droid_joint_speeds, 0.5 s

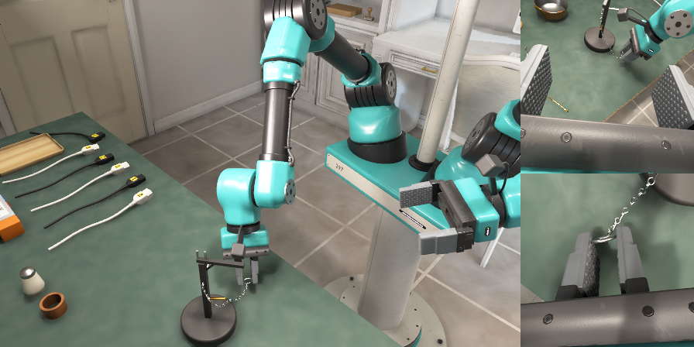R joints -26 56 97 -7 17 146, 645 88 38, 18 38 -91, 90 -43 0, 19. L joints 29 6 128 95 50 36, 471 323 288, 82 -53 -22, -53 -84 3, 94. Camera 947 605 728, -44 -68 -58, -84 55 0

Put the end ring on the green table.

[0.01, 0.05, -0.02, -0.05, -0.01, 0.04, 0.80, 0.00, 0.00, 0.00, 0.00, 0.00, 0.00, 0.00]
